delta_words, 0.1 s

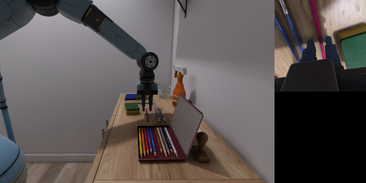R 45 260 674, 0 100 0, -100 0 0, 22. Camera 292, 0 25 97, 100 1 0

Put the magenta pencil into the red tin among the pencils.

R down 5 tipaway 0
